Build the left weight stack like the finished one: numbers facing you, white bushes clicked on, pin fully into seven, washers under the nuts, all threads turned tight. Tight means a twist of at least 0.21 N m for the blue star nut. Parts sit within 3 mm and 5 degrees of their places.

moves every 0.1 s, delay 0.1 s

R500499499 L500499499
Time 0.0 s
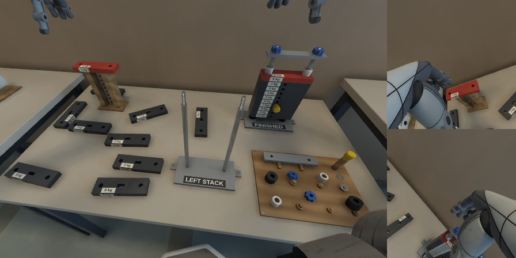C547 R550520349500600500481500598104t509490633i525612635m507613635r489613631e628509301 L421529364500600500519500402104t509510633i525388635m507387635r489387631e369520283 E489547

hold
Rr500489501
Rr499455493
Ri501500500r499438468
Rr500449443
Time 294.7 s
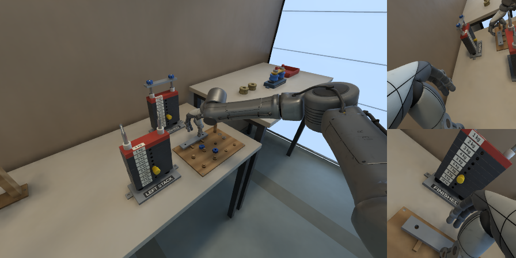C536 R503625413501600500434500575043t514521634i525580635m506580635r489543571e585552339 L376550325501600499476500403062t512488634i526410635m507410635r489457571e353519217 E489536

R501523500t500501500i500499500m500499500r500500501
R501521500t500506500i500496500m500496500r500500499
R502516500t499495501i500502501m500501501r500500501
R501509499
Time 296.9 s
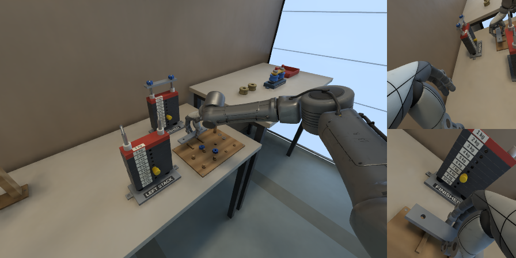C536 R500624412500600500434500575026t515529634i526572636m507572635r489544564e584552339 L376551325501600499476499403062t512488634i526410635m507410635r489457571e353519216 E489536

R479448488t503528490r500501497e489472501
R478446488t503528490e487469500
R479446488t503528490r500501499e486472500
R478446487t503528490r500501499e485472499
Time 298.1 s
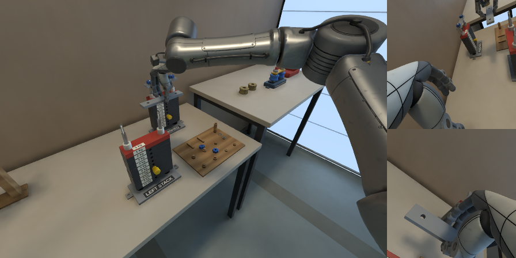C536 R472566388500600500434500575026t515530634i526572636m507572635r489546560e573517336 L376550325501600499476499403062t512488634i526410635m507410635r489457571e353519217 E489536

R482483449t503528491e494483494
R485489448t503528491e494486495
R487494450499499501500t503528490e494489496
R490498457t503528490e494492497
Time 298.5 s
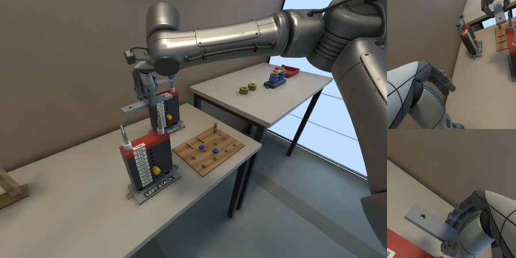C536 R464560365500600500434500575026t515529634i526572636m507572635r489546560e570508332 L376551325501600499476499403062t512488634i526410635m507410635r489457571e353519217 E489536

R493500468t503528490
R497500480t503528490
Rt503528490
R501498498t503528490
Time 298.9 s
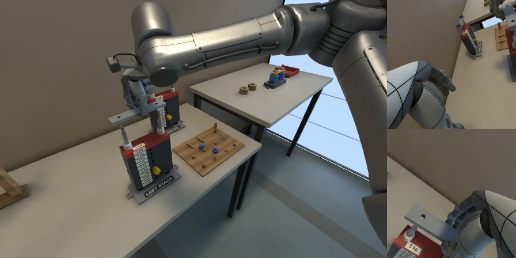C536 R462561356500600500434500575026t515530634i526572636m507572635r489546560e569507332 L376551325501600499476499403062t512488634i526410635m507410635r489457571e353519217 E489536

Rt503528490
Rt503528490
R502501499500501500500t503528490
R503506498501502500500t503528490
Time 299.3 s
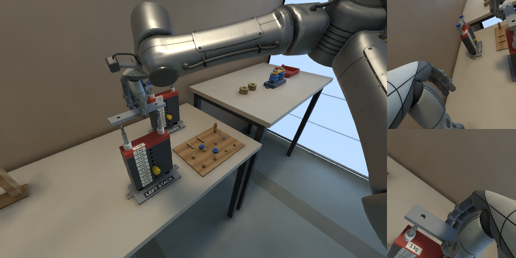C536 R461561356500600500434500575026t515530634i526572636m507572635r489546560e569507332 L376551325501600499476499403062t512488634i526410635m507410635r489457571e353519217 E489536

R503510498501502500500t503528490
R502510499t503528490
R501510499t503528490
R501512499t503528490
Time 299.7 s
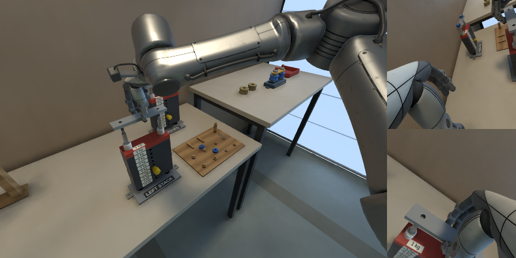C536 R462566356500600500436499577026t515530634i526572636m507572635r489546560e569509333 L376551325501600499476499403062t512488634i526410635m507410635r489457571e353519217 E489536

R501513499t503528490
R502513499t503528490
R502509499t503528490
Rt503528490
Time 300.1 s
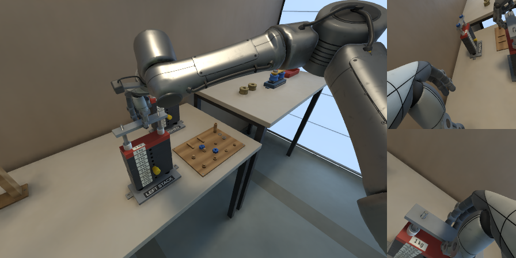C536 R462572356500600500436500576026t515530634i526572636m507572635r489546560e569512334 L376551325501600499476499403062t512488634i526410635m507410635r489457571e353519217 E489536

R501499499t503528490
Rt503528490
Rt503528490
R501500499t501514496i499492498m500493498
Rt500499500i500499500m500499500
Ri500501500m500501500
hold
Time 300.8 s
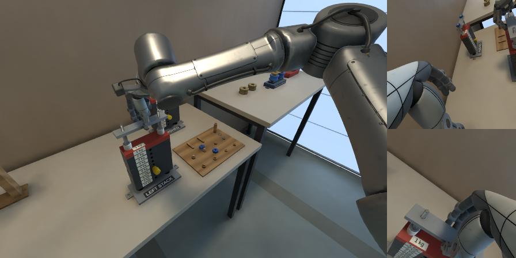C536 R462572356500600500436499576028t515528634i526572636m507572635r489546560e569513335 L376551325501600499476499403062t512488634i526410635m507410635r489457571e353519217 E489536

Rt500501500i500501500m500501500
Rt500500499i500501500m500501500
Rt499496500i500505500m500505500r500500501
Rt499492500i499508500m500508500r500498505
Rt499494500i499506500m500506500r500499506
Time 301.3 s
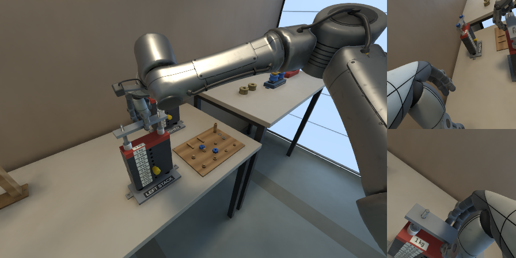C536 R462572356500600500436500576036t514525634i526577636m507577635r489546561e569513335 L376551325501600499476499403062t512488634i526410635m507410635r489457571e353519217 E489536

Rm500502500r500499506
Rr500499506
Rt500501500
Rr500499503
